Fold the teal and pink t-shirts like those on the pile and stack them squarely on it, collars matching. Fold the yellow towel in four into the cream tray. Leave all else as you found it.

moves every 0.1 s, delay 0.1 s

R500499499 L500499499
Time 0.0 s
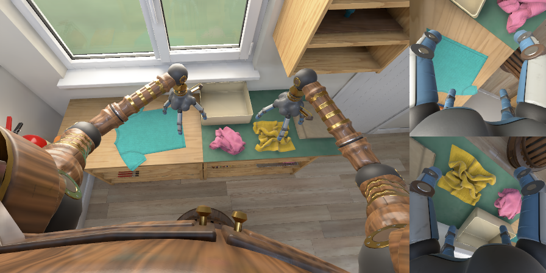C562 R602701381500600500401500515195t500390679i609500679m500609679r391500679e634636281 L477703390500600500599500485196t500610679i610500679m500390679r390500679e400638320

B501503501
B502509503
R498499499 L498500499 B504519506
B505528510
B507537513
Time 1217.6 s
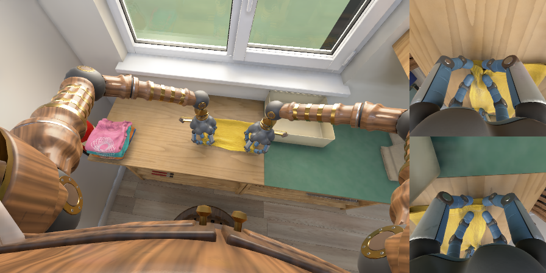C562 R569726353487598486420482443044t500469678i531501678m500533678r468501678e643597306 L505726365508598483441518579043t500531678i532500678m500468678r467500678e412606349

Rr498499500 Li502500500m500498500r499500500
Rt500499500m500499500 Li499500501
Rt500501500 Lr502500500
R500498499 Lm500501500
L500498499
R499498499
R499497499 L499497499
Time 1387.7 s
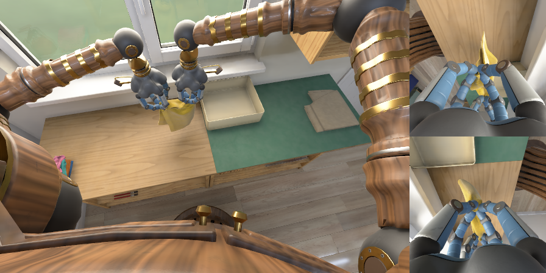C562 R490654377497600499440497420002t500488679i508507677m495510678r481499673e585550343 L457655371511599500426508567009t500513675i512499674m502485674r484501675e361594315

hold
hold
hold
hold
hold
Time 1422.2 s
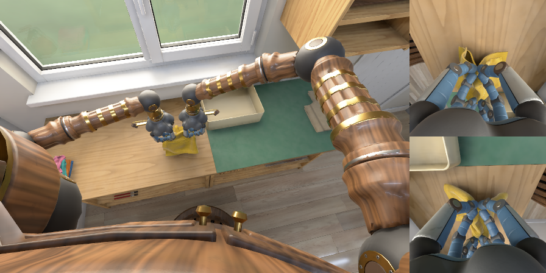C562 R490705366497600500443498418011t500488678i512501678m500518677r488499675e577577344 L455705359504600501417503556006t500511677i513497678m502485675r488502673e366621301

R501469497 L502469497
R503470496 L503470496
R505471496 L505471496
R506473496e506483500 L506473496
R506475495 L506476496
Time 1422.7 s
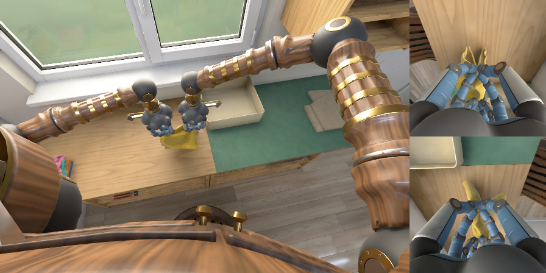C562 R491689365497600500443498418011t500488678i512501678m500518677r488499675e583567344 L456689358504600501417503556006t500511677i513497678m502485675r488502673e364615304

R505480496 L505481496
R504486496 L504486496
R503492498 L503492498
L501497499
hold
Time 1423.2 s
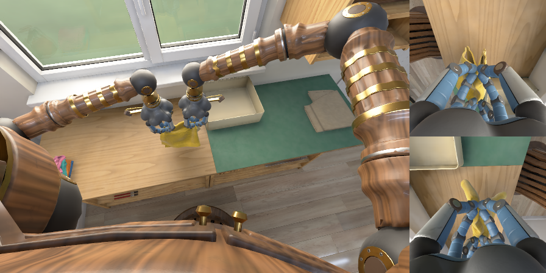C562 R494680364497600500443498418011t500488678i512501678m500518677r488499675e586561344 L458680357504600501417503556006t500511677i513497678m502485675r488502673e364613307

hold
hold
hold
hold
hold
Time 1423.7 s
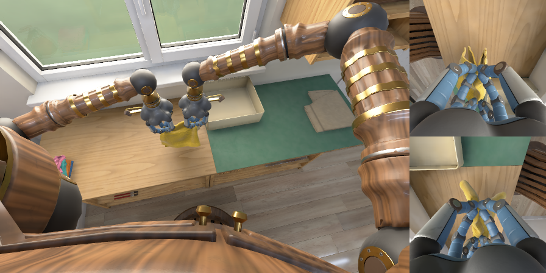C562 R494680364497600499443498418011t500488678i512501678m500518677r488499675e586561344 L458680357504600501417503556006t500511677i513497678m502485675r488502673e364613307

hold
hold
hold
hold
hold
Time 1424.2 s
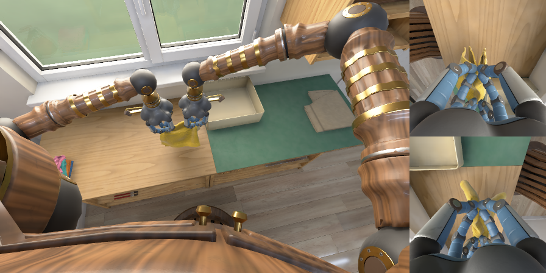C562 R494680364497600499443498418011t500488678i512501678m500518677r488499675e586561344 L458680357504600501417503556006t500511677i513497678m502485675r488502673e364613307

hold
hold
hold
hold
hold
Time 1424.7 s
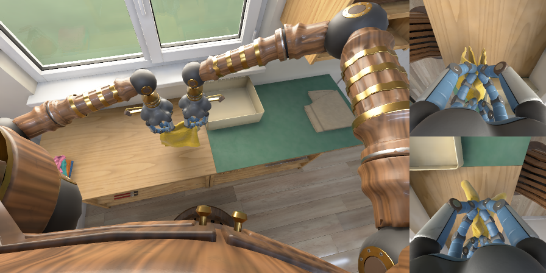C562 R494680364497600499443498418011t500488678i512501678m500518677r488499675e586561344 L458680357504600501417503556006t500511677i513497678m502485675r488502673e364613307

hold
hold
hold
hold
hold
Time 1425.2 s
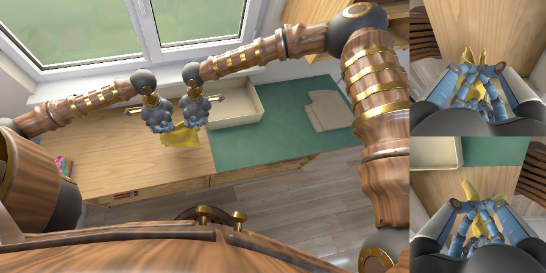C562 R494680364497600499443498418011t500488678i512501678m500518677r488499675e586561344 L458680357504600501417503556006t500511677i513497678m502485675r488502673e364613307

hold
hold
hold
hold
R506499497 L507499498
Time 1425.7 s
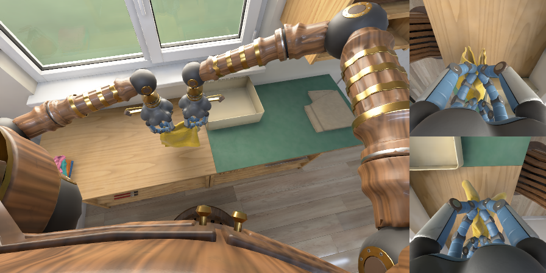C562 R494680364497600499443498418011t500488678i512501678m500518677r488499675e586561344 L458680357504600501417503556006t500511677i513497678m502485675r488502673e364613307

R513499496 L514499496
R520499496e514497497 L520499495
R524499495e517495496 L524499495
R527499495e520496495 L528499495
R529500495e522497494 L530499495
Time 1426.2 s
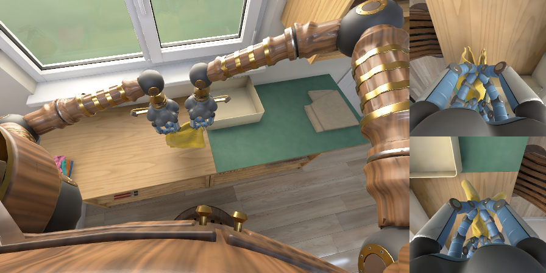C562 R501679363497600500443498418011t500488678i512501678m500518677r488499675e593558342 L466680356504600501417503556006t500511677i513497678m502485675r488502673e369615312

R531500496e523497493 L530500496
R531500497 L530500497
R530500498 L530500498
R529500499 L530500500
R530500501e519497492 L530500501
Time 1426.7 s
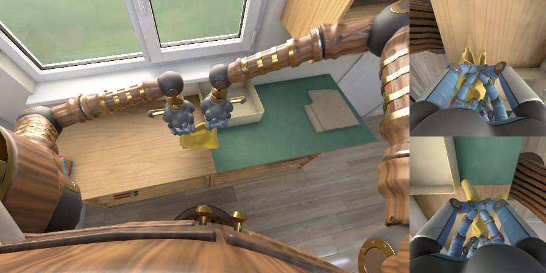C562 R519680361497600500443498418011t500488678i512501678m500518677r488499675e609556337 L483680354504600500417503556006t500511677i513497678m502485675r488502673e383619324

R531500502e520496491 L531500501
R532501502e521498490 L531501501
R532502501e521498489 L531502502
R531501502 L531501502
R530502502 L531502502
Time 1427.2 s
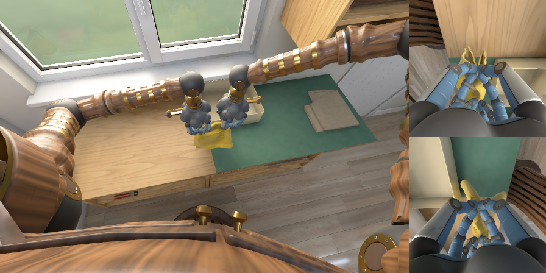C562 R534681363497600500443498418011t500488678i512501678m500518677r488499675e618553332 L498681356504600500417503556006t500511677i513497678m502485675r488502673e395621332

R530502503 L530502503
R529503503e516500490 L529503503
R528503503 L528502503
R527503504 L527503504
R526504507 L527505507
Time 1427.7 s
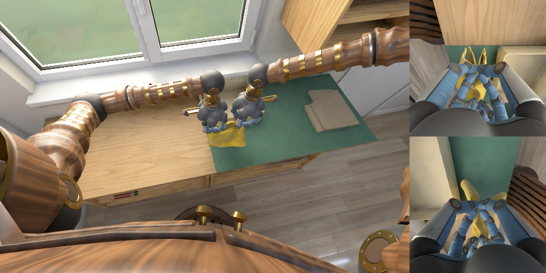C562 R551682365497600499443497418011t500488678i512501678m500518677r488499675e631553324 L516682358503600500417503556006t500511677i513497678m502485675r488502673e413623340

R526506511e509505494 L526506512
R525508517e505508497 L524507517
R522509522e501511500 L521508521
R516510523 L516509523
R510509523 L510509524
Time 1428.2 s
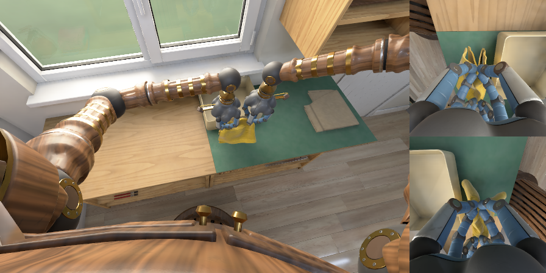C562 R565687375496600499443497418011t500488678i512501678m500518677r488499675e634557322 L530687368503600500417503556006t500511677i513497678m502485675r488502673e426621345

R503508523502500499500 L503508524502500499500
R498507524503500500500 L497508523504500500500
R494507525504500500500e487513510 L494508525504499500500e502498501
R494508527504500500500e485513511 L494508527504499500500e503494504
R494508528504500500500e484514510 L493508528504500500500
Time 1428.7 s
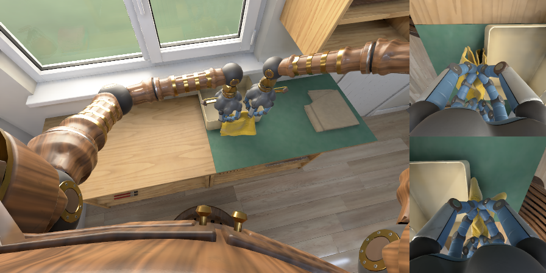C562 R566692387496600502443499418011t500488678i512501678m500518677r488499675e630563325 L531692380503600503417501556006t500511677i513497678m502485675r488502673e429620346

R494509527505500501500e487518508 L494509528505500500500
R494510526506501501500e487517507 L494510526506500501500
R495511525507501501500e487516507 L494511524507500501500
R494510525508500501500e488517506 L494511525507500501500
R494513523507500501500e488520505 L494514524507500501500
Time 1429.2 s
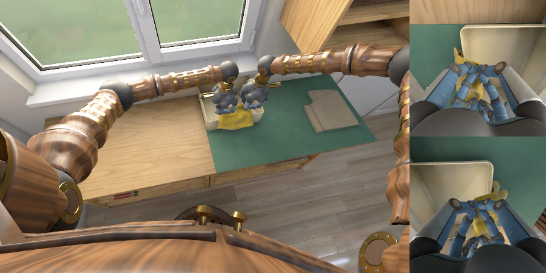C562 R563699405495599512442506418011t500488678i512501678m500518677r488499675e622572329 L527699397501599513417494555006t500511677i513497678m502485675r488502673e431618347

R494513524507500501500e486517505 L495512524507499501500
R494513524508500501500e486518505 L495513523508499501500
R494515522508500502500e487520504 L494515522508500501500
R495515522509500502500 L494516522508500501500
R495515522508500501500 L495515522508500501500
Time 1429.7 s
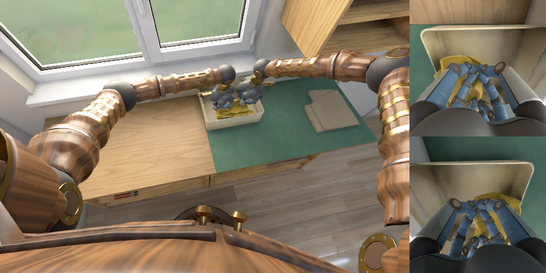C562 R560706417492597523442514419011t500488678i512501678m500518677r488498675e617578331 L525706410499597524417486554006t500511677i513497678m502485675r488502673e433618347

R495516521508500501500 L496516521508500501500
R495517521508500501500 L495517521507500501500
R495518521507500501500 L495518520507500501500
R495517521507501501500e478524502 L495517521507500501500
R495516521507501501500e476524503 L496516521506500501500
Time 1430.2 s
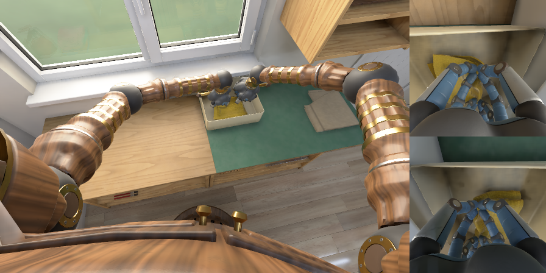C562 R557716432490593536442524422010t500488678i512501678m500518677r488498675e607592332 L522717425496593537418476551006t500511677i513497678m501486675r488502673e439621346

R495515520506500501500e475525501 L495514520505499500500
R495513517505500501500e475524501 L495513517505499500500
R496509513 L496510514504500500500
R497506509503500500500 L498507509
R498503504 L499502504502500500500
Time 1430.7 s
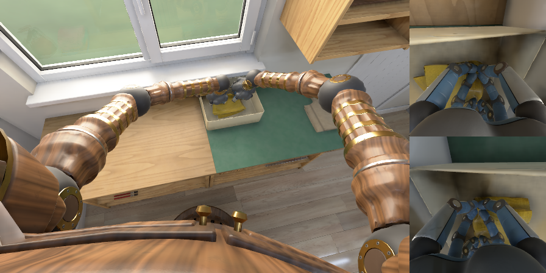C562 R555724442489590542441528424010t500488678i512501678m500518677r488498675e599600333 L520724435495590544417472549006t500511677i513497678m501486675r488502673e444622346

R500501500
hold
L499501499
Rt500524484i467499474m500466477r527502480
R499498498t500515489i478499483m500476485r517502487 L500499499t500489491i476503483m499518488r513498491
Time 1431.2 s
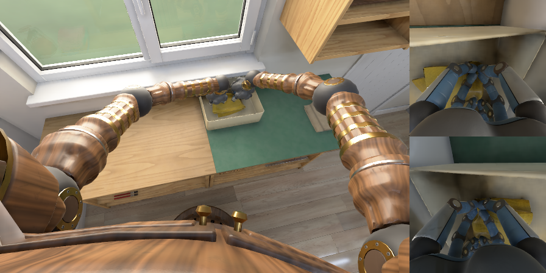C562 R555724444488589544441529425010t500488678i512501678m500518677r488498675e597602333 L520724437495589545418471548006t500511677i513497678m501486675r488502673e445622346

Rt500496497i500499495m500496496r498502498 L500498498t500506499i499503495m499499498r496498501
R500497497t500483500i517499500m500511501r483502503 Lt500518502i516502500m499485503r483498505
Rt500482502i520500502m500514502r481503505 L500498497t500518502i519502501m499482504r480497506
R500497497t500486503i519501504m500514503r481503505 Lt500515503i518501503m499482505r482498506
R499496496t500496501i508500502m501512503r492501502 L500497497t500505501i507500502m500487504r493499502
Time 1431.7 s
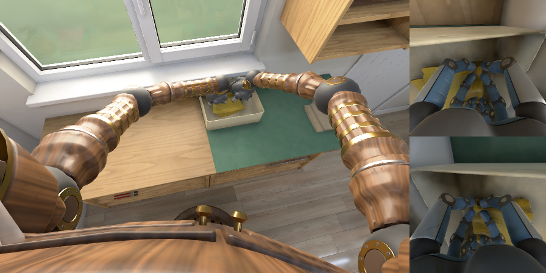C562 R555724443488589544441529425036t500471679i528500678m500526677r472500678e598601333 L520724436495589545417471548035t500529678i527500678m500474677r472500678e445622346

Ri501500500m501510502r499500500 Lm500490504r499500501
R499497497m501508503 L500498497t500499500m500492503r502500500
R500497497m501506502 L500498497
R500497497i499500500m501504502 L500498498m501495502
hold
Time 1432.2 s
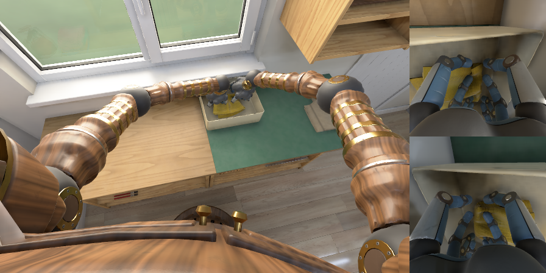C562 R556723443488589544441530425045t500469679i532500679m500534679r468500679e599600333 L520723435495589545417471548045t500531679i531500679m499466679r469500679e444622346

Rm501502501 Lm502497502
Rm501501501 Lm502498501
Rm501500501 Lm502499501
R499498497 L500498498
R500492495499500500500m501500501 L500492495499500500500m502499500
R501484492m501500501 L500485493498500500500m501499500
R502476488498500499500e512482502 L501477489497500500500m501500500e495490506
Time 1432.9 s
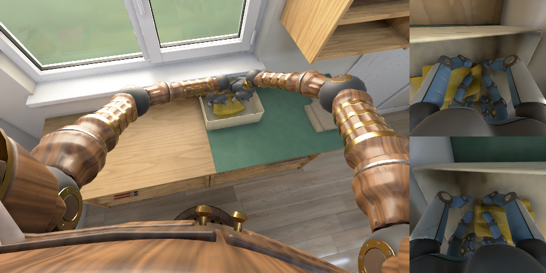C562 R555721441488589543441529424045t500469679i531500679m500533680r469500679e602596333 L520720434495589544417471549045t500531679i531500679m501466680r469500679e442621346

R503471485496500499500m500498499e514477502 L502472486497500500500m499502499e492488507
R503467482495500499500e516475501 L503467483496500499500m499503499e491488506
R503465478494500499500m499498499e517474499 L503466479494500499500
R503465476494500499500e516472498 L504465477494500499500
R504466476494499499500e515476498 L504467476494500499500
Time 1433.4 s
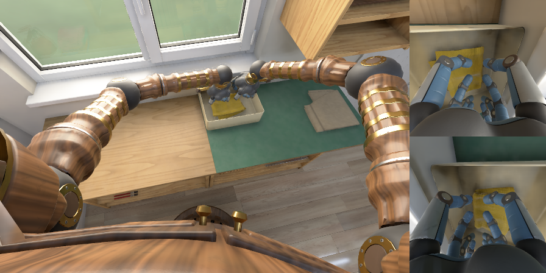C562 R557706433490592538441525423043t500469679i531500679m500532679r469500679e611583333 L522706426496592539417476550043t500531679i531500679m500468679r469500679e435616349

R504468474493499499500e515478496 L504469475493500499500
R504470472492500499500e512477496 L503470473493500499500
R504470471493500499500 L502469471493500499500
R504471469493500499500 L501471468493501499500
R504473468493500499500 L499474467493501499500
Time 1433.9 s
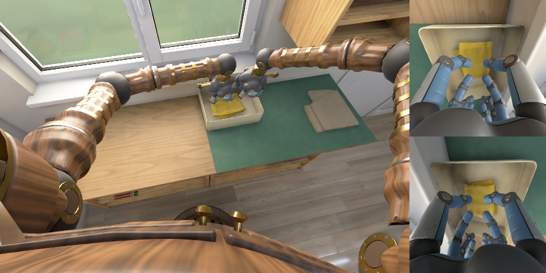C562 R560690419492596527442518420042t500469679i531500679m500531679r469500679e621567330 L524690412499596528417484553043t500531679i531500679m500469679r469500679e429612350

R504474468493500499500e510480494 L498475467493500499500e498499501
R504478468493500499500e509481494 L498478467493500500500e494498501
R505481469493500499500e509485493 L496481467494500499500e493499500
R505483469494499499500e510487492 L494483467495500499500e491501498
R506484469495499499500e510487491 L491485467495500500500e490502496
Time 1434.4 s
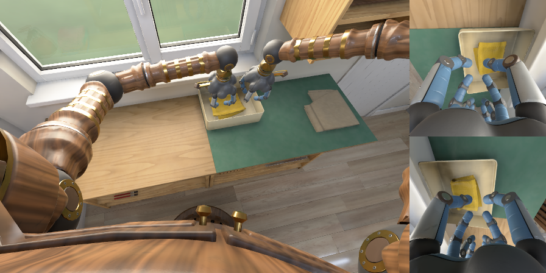C562 R563676400494599515442509419042t500469679i531500679m500531679r469500679e631552324 L523676392501599516417492555043t500531679i531500679m500469679r469500679e421611349

R505486469495500499500e510489491 L488487466495500500500e487503495
R506486470495500499500e510490491 L485487465495500500500e484504493
R506488470496500500500e510490491 L481489464496500500500e481505491
R507489471496500500500e509490491 L479490465496500499500e479506490
R506492472496500499500 L478492467496500500500e478500492
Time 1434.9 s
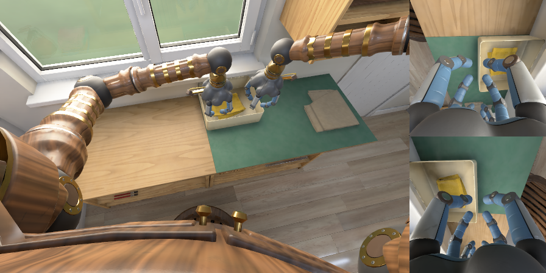C562 R566670385495600509443504418042t500469679i531500679m500531679r469500679e636545319 L516670375502599510417496555043t500531679i531500679m500469679r469500679e413613346

R505494476496500499500 L479494470496500500500e478487498
R504496481 L482497476496500500500e481487498
R504498486498500500500 L487498482
R502499492 L493499490
L497500496
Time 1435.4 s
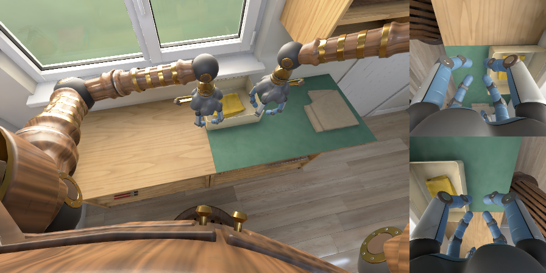C562 R570667373496600504443501418042t500469679i531500679m500531679r469500679e640540314 L507667361503600505417500556043t500531679i531500679m500469679r469500679e402611342

hold
hold
hold
hold
R499498498
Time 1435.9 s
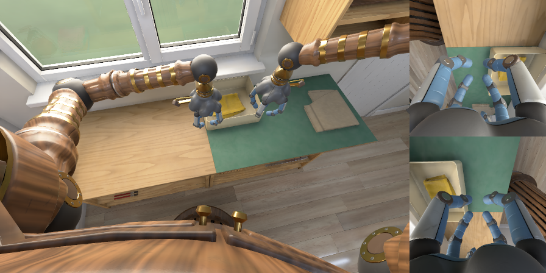C562 R570667373496600503443500418042t500469679i531500679m500531679r469500679e640540314 L506667360503600504417500556043t500531679i531500679m500469679r469500679e402611342

L499499499
R499499499 L498499499
hold
hold
R499499499
R500499496t500495500i506500500m500505500r495500500 L496499495t500505500i505500500m500495500r494500500
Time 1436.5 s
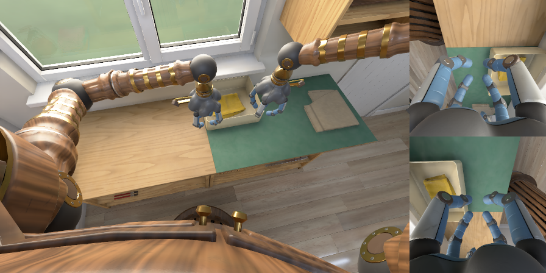C562 R569667373496600503443500418042t500469679i531500679m500531679r469500679e640540314 L505667360503600504417500556043t500531679i531500679m500469679r469500679e401611342

R501500492t500489500i511500500m500511500r489500500 L489499489499500500500t500511500i511500500m500489500r489500500
R503500487t500485500i516500500m500516500r485500500 L480499483t500515500i515500500m500485500r484500500
R504500482t500487500i514500500m500514500r486500500 L473500477t500513500i514500500m500486500r486500500
R504500478t500492500 L467500473499500499500t500508500
R505501477 L462499471498500500500e461489480
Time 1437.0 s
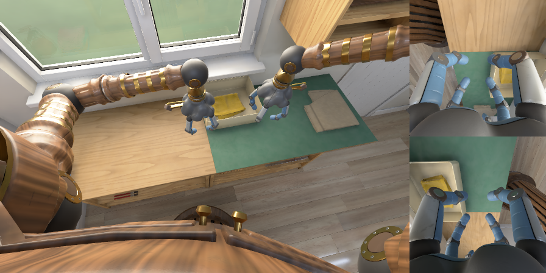C562 R571667367496600503443500418075t500452679i547500679m500547679r453500679e644539310 L496667352503600504417501556075t500548679i547500679m500453679r453500679e389613333

R506501476e506497492 L459499471498500500500e458476482
R506502476e506496492 L458500472498500500500e457482474
R506501476e507497491 L457500474
R506501475e507497491 L457500474
R507501475 L456502475
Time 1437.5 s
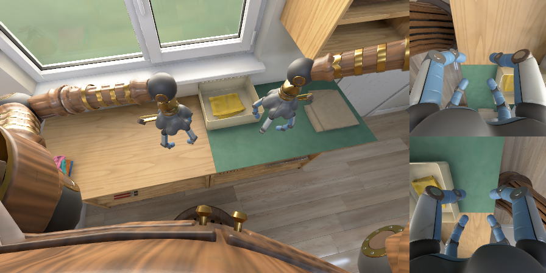C562 R574668354496600503443501418079t500450679i550500679m500549679r450500679e648536305 L473667337505600502417503555080t500550679i549500679m500450679r450500679e365605316

R507501476 L456503476
R506501477 L458503477
R506501479e509505490 L464503482499500501500
R504501485e508509492 L478502490
R502501493e505507496 L493501497
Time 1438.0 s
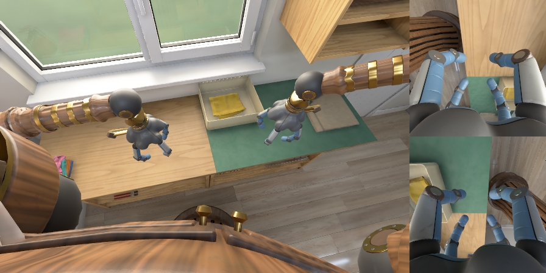C562 R578669343496600503443501418079t500450679i550500679m500549679r450500679e654537299 L452669326504600501417503555080t500550679i549500679m500450679r450500679e349599293

L500500500
hold
hold
hold
hold
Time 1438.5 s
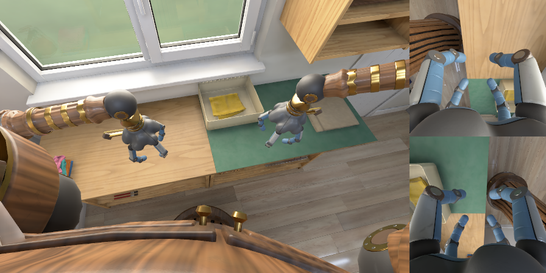C562 R578669342496600503443500418079t500450679i550500679m500549679r450500679e654537298 L451669326504600501417503555080t500550679i549500679m500450679r450500679e349599293

R501499497
hold
hold
hold
B499502499
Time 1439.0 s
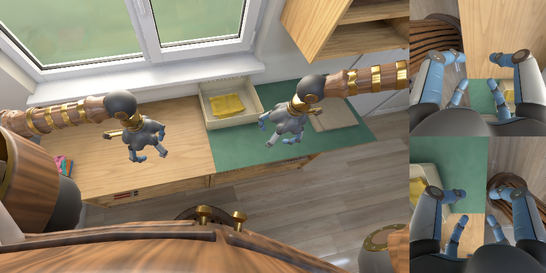C562 R578669341496600503443500418079t500450679i550500679m500549679r450500679e655537298 L451669326504600501417503555080t500550679i549500679m500450679r450500679e349599293

B497509499
B493519500
B490529500
B487537499
B484545499
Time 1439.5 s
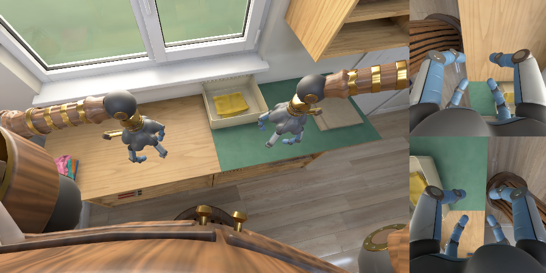C562 R577669341496600503443500418079t500450679i550500679m500549679r450500679e653537298 L450669326503600501417502555080t500550679i549500679m500450679r450500679e347599292

B482551500
B480555499
B480558499
B479559499
B479558499
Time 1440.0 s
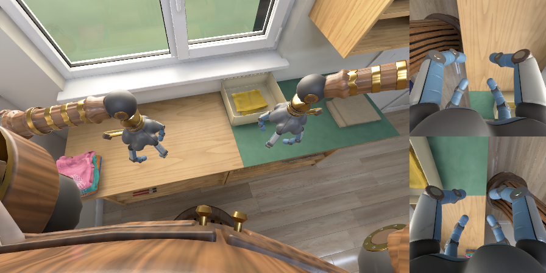C562 R578669341496600503443500418079t500450679i550500679m500549679r450500679e654537298 L451669326504600501417503555080t500550679i549500679m500450679r450500679e349599293

B480556499
B482552499
B484546499
B486539500
B489531500
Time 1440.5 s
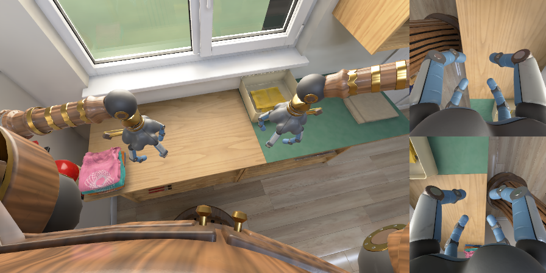C562 R579669342497600503443500418079t500450679i550500679m500549679r450500679e656537298 L451669326504600501417503555080t500550679i549500679m500450679r450500679e351599294

B492523499
B495513499
hold
hold
hold
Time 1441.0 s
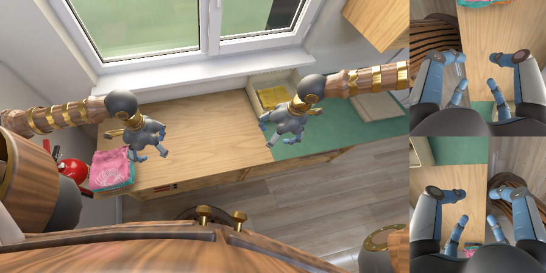C562 R579669342496600503443500418079t500450679i550500679m500549679r450500679e656537298 L452669326504600501417503555080t500550679i549500679m500450679r450500679e351599294

hold
hold
hold
hold
hold
